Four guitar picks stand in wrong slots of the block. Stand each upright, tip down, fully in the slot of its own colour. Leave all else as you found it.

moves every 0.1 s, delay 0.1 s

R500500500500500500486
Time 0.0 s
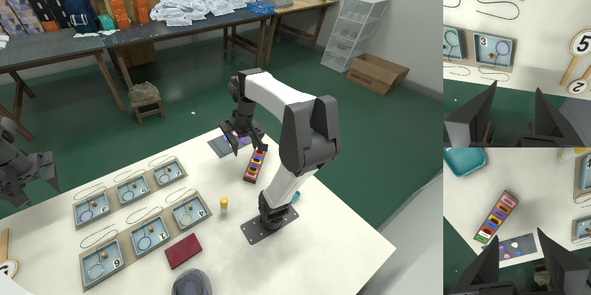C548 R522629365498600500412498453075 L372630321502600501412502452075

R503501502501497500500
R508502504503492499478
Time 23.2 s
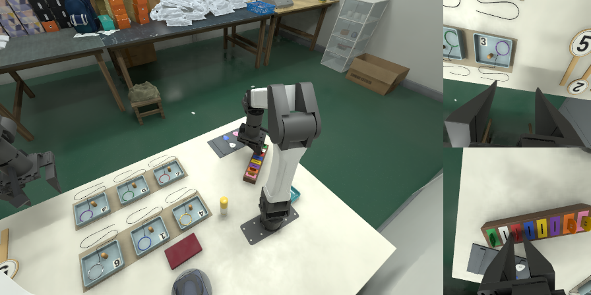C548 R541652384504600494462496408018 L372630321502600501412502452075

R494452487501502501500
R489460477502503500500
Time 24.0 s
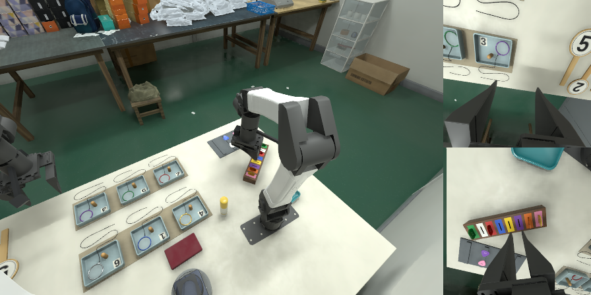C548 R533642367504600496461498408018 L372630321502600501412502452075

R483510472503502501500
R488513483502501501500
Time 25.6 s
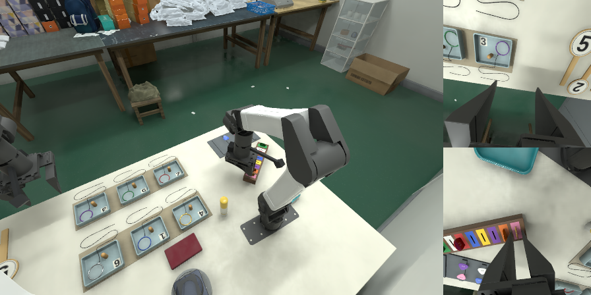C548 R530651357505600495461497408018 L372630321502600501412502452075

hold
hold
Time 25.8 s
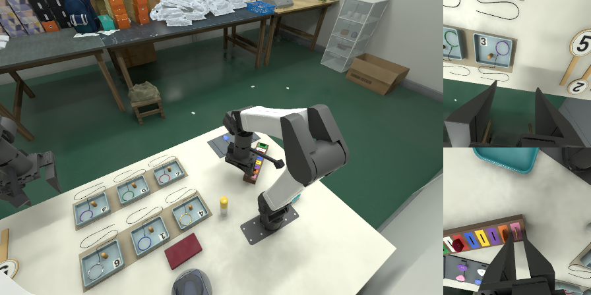C548 R530651358505600495461497408018 L372630321502600501412502452075

R500506500499502500482
hold
hold
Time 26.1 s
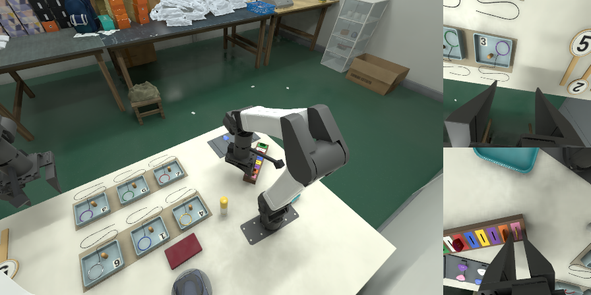C548 R530651358505600495461497408010 L372630321502600501412502452075

hold
hold
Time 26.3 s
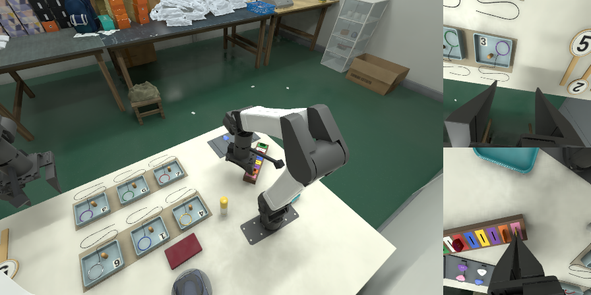C548 R530651358505600495461497408000 L372630321502600501412502452075

hold
R500497499505502503500
R500487499509501505500
R502472497508499504500
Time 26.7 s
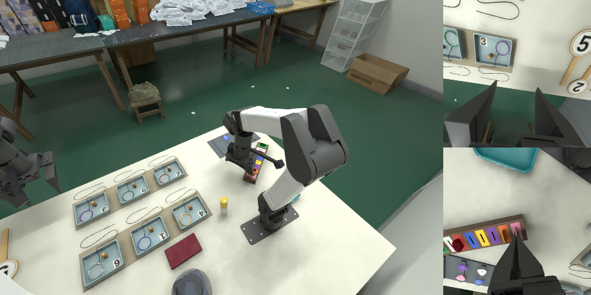C548 R530651358505600495461497408000 L372630321502600501412502452075

R504461497504498503500
R508466504498496499500
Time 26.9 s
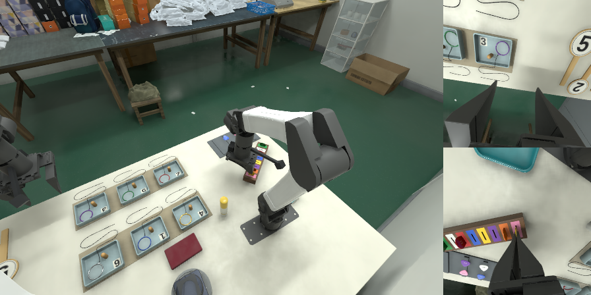C548 R529649358502600500461501408000 L372630321502600501412502452075

R510476516494495498500
R513488530495495498500
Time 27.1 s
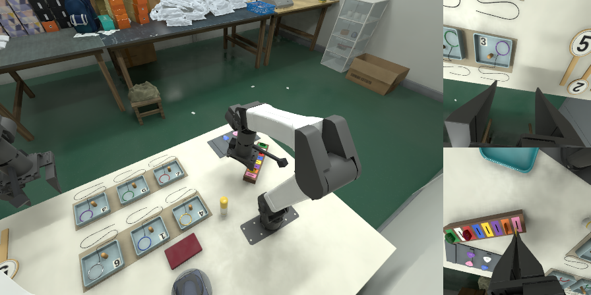C548 R530644358501600502461503408000 L372630321502600501412502452075

R514499540495495498500
R512504546499496500500
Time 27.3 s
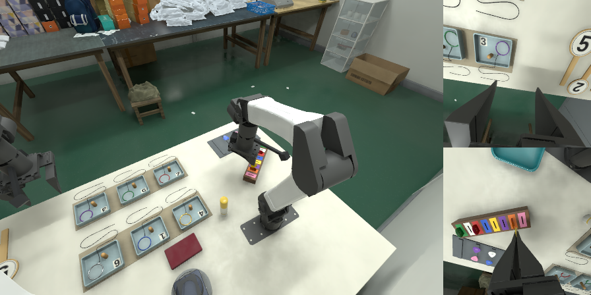C548 R531641362502600501462502408000 L372630321502600501412502452075

R509507547502497501500
R507515537503498502500
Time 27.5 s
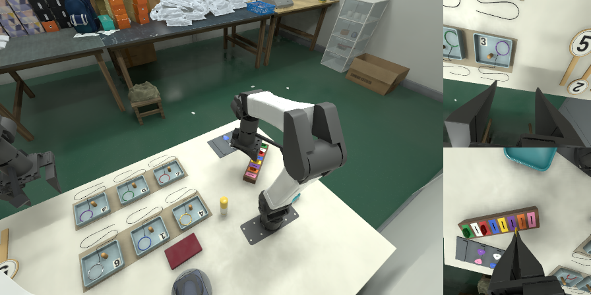C548 R534641367504600498462499408000 L372630321502600501412502452075

R505523525501498501500
R504523513500499501500
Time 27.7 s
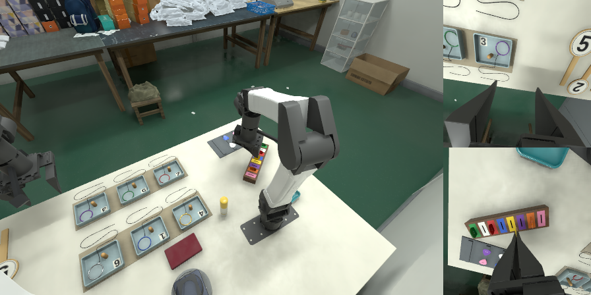C548 R535643372504600498462499407000 L372630321502600501412502452075

R503519504499499500500
R503515499498500500500
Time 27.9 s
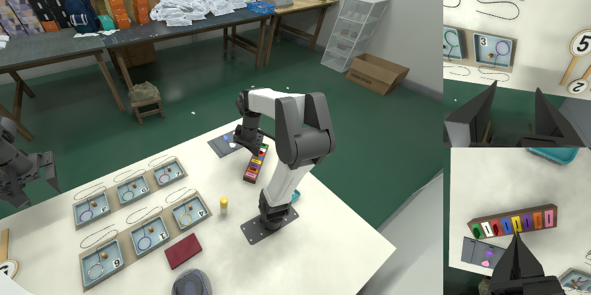C548 R536645374503600498462499407000 L372630321502600501412502452075

hold
hold
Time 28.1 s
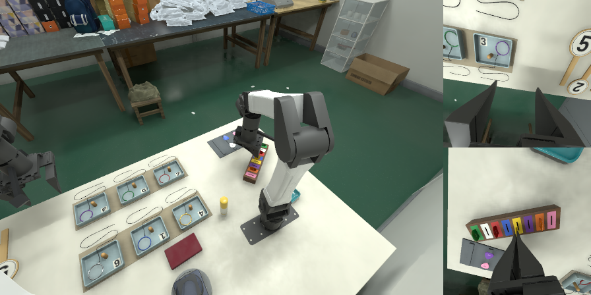C548 R536647374504600497462499407000 L372630321502600501412502452075

R501507501
hold
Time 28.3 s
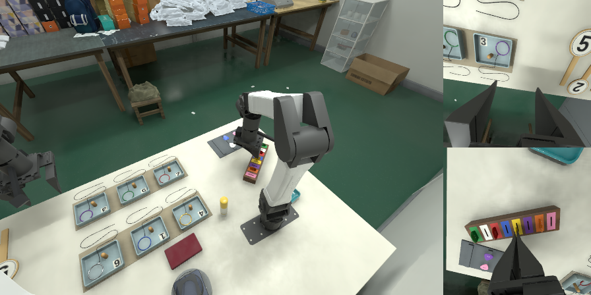C548 R536647374504600497462498407000 L372630321502600501412502452075

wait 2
R499506500498500501500
R497506499497500502500
hold
R497506498497501502500
